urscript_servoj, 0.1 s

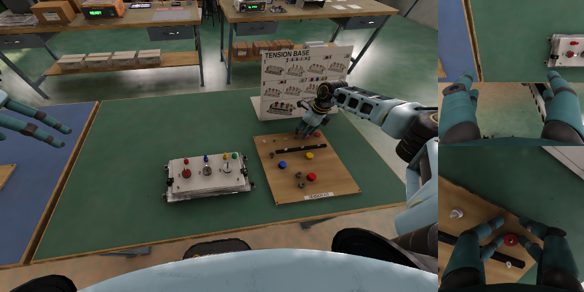R joints 80 55 -100 59 -85 71 -116, 538 -456 18, 0 0 -100, 49 -87 0, 23, tips 19 -19 131, 19 20 131, -19 20 131, -19 -21 131. L joints 106 80 -77 113 -75 115 -53, 378 361 311, 0 0 -100, 0 -100 0, 112, tips 19 66 131, 19 -66 131, -19 -66 131, -19 66 131. Torso joints 688. Base. Camera 125 -10 570, 57 -8 -82, -13 -99 0
servoj([1.4038, 0.9651, -1.7524, 1.0330, -1.4906, 1.2459, -2.0178]) # right
rq_move(202) # right
set_thumb([0.019, -0.019, 0.131]) # right
set_index([0.019, 0.020, 0.131]) # right
set_middle([-0.019, 0.020, 0.131]) # right
set_ring([-0.019, -0.021, 0.131]) # right
servoj([1.8577, 1.3933, -1.3485, 1.9673, -1.3117, 2.0113, -0.9327]) # left
rq_move(0) # left
set_thumb([0.019, 0.066, 0.131]) # left
set_index([0.019, -0.066, 0.131]) # left
set_middle([-0.019, -0.066, 0.131]) # left
set_ring([-0.019, 0.066, 0.131]) # left
set_torso([0.688])
set_base([0.000, 0.000, 0.0000])

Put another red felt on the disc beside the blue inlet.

servoj([1.4064, 0.9663, -1.7520, 1.0349, -1.4911, 1.2486, -2.0171]) # right
rq_move(225) # right
set_thumb([0.019, -0.014, 0.129]) # right
set_index([0.019, 0.012, 0.129]) # right
set_middle([-0.019, 0.011, 0.128]) # right
set_ring([-0.019, -0.012, 0.128]) # right
set_base([0.000, 0.000, 0.0001])
